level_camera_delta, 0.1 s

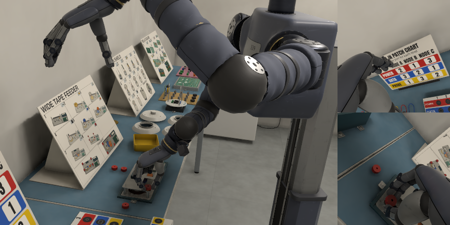R -16 649 1079, 0 100 1, -100 0 -8, 15, tips 16 32 124, 23 62 125, 6 62 125, -10 40 63, -21 39 58. L -167 196 801, 0 100 0, 99 0 10, 96, tips 15 12 123, 21 -106 124, 4 -106 125, -13 -107 122, -28 -104 102. Base. Camera 699, 3 35 94, 100 -7 0

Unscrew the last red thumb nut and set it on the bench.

R500499500499446499485t500513496i499494498m500494498r500500498l501500498 L500500500500500500500 B500500500
